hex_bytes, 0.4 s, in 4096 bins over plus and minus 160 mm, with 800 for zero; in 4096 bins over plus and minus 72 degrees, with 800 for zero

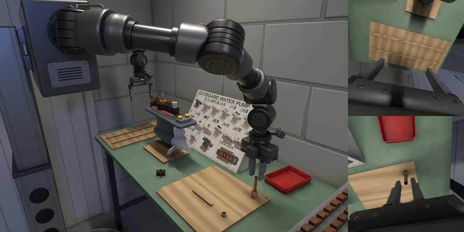R 265 464 689, 0 100 0, 57 0 -82, 26. L -197 347 1312, 0 100 0, -82 0 -57, 110. Base. Camera 560, -1 34 94, 100 3 0

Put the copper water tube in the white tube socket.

80380087E800800800C3C800800800800800800000800800800
